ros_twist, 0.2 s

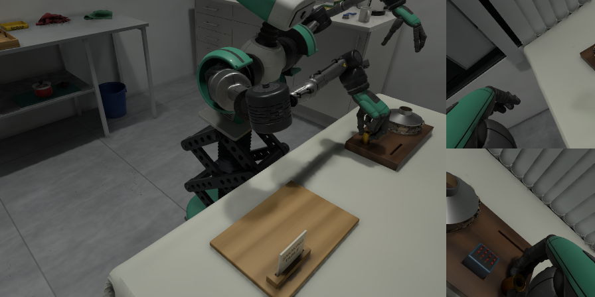R 479 -37 957, 2 -1 -100, 100 -5 2, 15, tips 15 27 124, 24 57 126, 7 57 126, -10 43 56, -22 41 51. L 417 416 1099, -1 0 -100, -100 0 1, 96, tips 15 12 123, 21 -106 124, 4 -106 125, -13 -107 122, -28 -104 102. Base. Camera 629 -931 1448, -51 65 -57, 79 62 1

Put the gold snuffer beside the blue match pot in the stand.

right_twist: {linear: {x: 0.001, y: 0.000, z: -0.022}, angular: {x: 0.00, y: 0.00, z: 0.00}}
right_gripper: {position: 0.000}
right_thumb: {thumb_x: 0.000, thumb_y: 0.000, thumb_z: 0.000}
right_index: {index_x: 0.000, index_y: 0.000, index_z: 0.000}
right_middle: {middle_x: 0.000, middle_y: 0.000, middle_z: 0.000}
right_ring: {ring_x: 0.000, ring_y: 0.000, ring_z: 0.000}
right_little: {little_x: 0.000, little_y: 0.000, little_z: 0.000}
left_twist: {linear: {x: 0.000, y: 0.000, z: 0.000}, angular: {x: 0.00, y: 0.00, z: 0.00}}
left_gripper: {position: 0.096}
left_thumb: {thumb_x: 0.000, thumb_y: 0.000, thumb_z: 0.000}
left_index: {index_x: 0.000, index_y: 0.000, index_z: 0.000}
left_middle: {middle_x: 0.000, middle_y: 0.000, middle_z: 0.000}
left_ring: {ring_x: 0.000, ring_y: 0.000, ring_z: 0.000}
left_little: {little_x: 0.000, little_y: 0.000, little_z: 0.000}
cmd_vel: {linear: {x: 0.000, y: 0.000}, angular: {z: 0.00}}
